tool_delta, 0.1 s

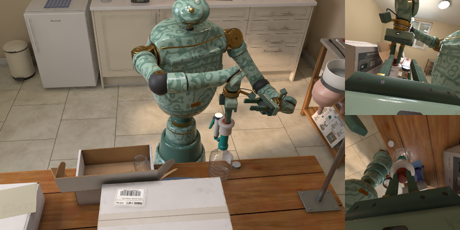R 248 915 1124, 0 100 -1, -5 -1 -100, 22. L 349 885 1181, -92 -24 -31, -32 0 95, 46. Base. Camera 1285, 1 63 78, 100 -1 0

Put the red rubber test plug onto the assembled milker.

R500499496500500500495 L500500500
